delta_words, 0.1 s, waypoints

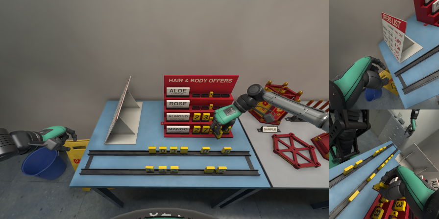R 255 519 363, 0 100 1, -97 0 -22, 8, tips 15 35 124, 24 58 125, 6 59 125, -10 43 56, -22 42 51. L -378 482 263, 0 100 0, 0 0 -100, 5, tips 15 -39 124, 21 -82 125, 6 -37 72, -10 -40 66, -22 -39 60. Base. Head 0 46. Camera 669, 0 72 69, 100 0 0

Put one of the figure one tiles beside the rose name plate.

R left 32 up 34 away 78 cw 44 close 8t501508498i499495499m500498499r500500501l501500502 L right 1 tipaway 1 close 1t500499499i500500500m500500500r500499499l500500500 B500500500 E501499
